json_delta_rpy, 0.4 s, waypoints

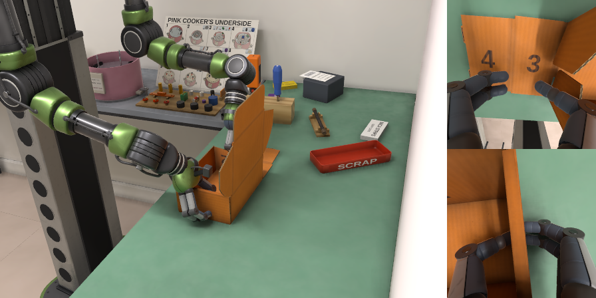R 510 -102 10, 47 2 -88, 7 -100 2, 4, tips 0 -11 128, 12 10 130, -12 10 131. L 450 169 41, 7 4 -100, 10 -99 -3, 39, tips 0 29 130, 12 -27 131, -12 -28 131. Base. Camera 1039 -850 696, -47 74 -48, 86 51 -5

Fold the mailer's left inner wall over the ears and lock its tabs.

{"right": {"position": {"x": -0.8, "y": -0.4, "z": -9.4}, "rotation": {"roll": 0.3, "pitch": -1.6, "yaw": 0.0}, "grip": 0.00, "thumb": {"thumb_x": 0.0, "thumb_y": 6.4, "thumb_z": -3.5}, "index": {"index_x": 0.0, "index_y": -7.8, "index_z": -3.9}, "middle": {"middle_x": 0.0, "middle_y": -7.1, "middle_z": -3.5}}, "left": {"position": {"x": 3.9, "y": 45.2, "z": -2.7}, "rotation": {"roll": -0.1, "pitch": -0.8, "yaw": 0.3}, "grip": 0.26, "thumb": {"thumb_x": 0.0, "thumb_y": -4.0, "thumb_z": -1.3}, "index": {"index_x": 0.0, "index_y": 2.9, "index_z": -1.0}, "middle": {"middle_x": 0.0, "middle_y": 4.2, "middle_z": -0.9}}}
